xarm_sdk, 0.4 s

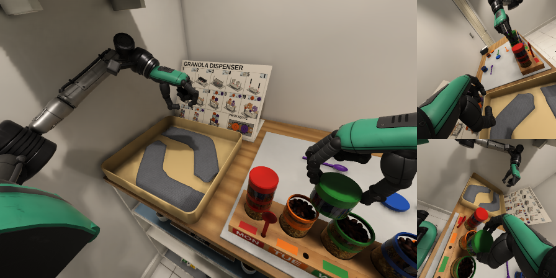R 371 -51 210, -1 1 -100, 27 96 1, 49, tips 14 14 124, 25 78 125, 7 78 125, -10 43 56, -22 42 51. L 495 333 211, 7 -23 -97, -31 92 -24, 16, tips 17 -25 106, 17 -68 108, 6 -43 74, -10 -40 66, -22 -39 59. Base. Head 29 31. Camera 139 43 440, 67 41 -61, 48 -88 -6
right.set_servo_cartesian([370.9, -51.4, 210.1, 179.7, -0.6, 164.2])
right.set_gripper_position(435)
right.move_thumb(13.8, 13.8, 124.4)
right.move_index(24.7, 77.9, 124.9)
right.move_middle(6.9, 77.8, 124.5)
right.move_ring(-10.4, 43.2, 55.7)
right.move_little(-21.9, 41.7, 51.1)
left.set_servo_cartesian([494.9, 333.4, 210.8, -165.9, -0.6, -161.4])
left.set_gripper_position(137)
left.move_thumb(17.2, -25.2, 106.4)
left.move_index(17.4, -68.3, 107.9)
left.move_middle(5.8, -43.2, 73.9)
left.move_ring(-9.5, -40.2, 65.5)
left.move_little(-21.6, -38.9, 59.4)
base.move(0.0, 0.0, 0.0)
head.move(28.7, 31.1)

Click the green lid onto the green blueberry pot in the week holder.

right.set_servo_cartesian([370.8, -50.9, 210.4, 179.7, -0.7, 164.2])
right.set_gripper_position(303)
right.move_thumb(21.7, 66.8, 102.4)
right.move_index(21.2, 50.1, 117.2)
right.move_middle(5.8, 51.5, 115.4)
right.move_ring(-10.2, 42.8, 55.8)
right.move_little(-21.2, 41.1, 51.4)
left.set_servo_cartesian([494.7, 333.6, 210.7, -165.9, -0.6, -161.4])
left.set_gripper_position(138)
left.move_index(17.4, -68.3, 107.8)
left.move_middle(5.8, -43.2, 74.0)
left.move_ring(-9.5, -40.2, 65.6)
left.move_little(-21.5, -38.8, 59.3)
base.move(0.0, -21.5, -0.3)
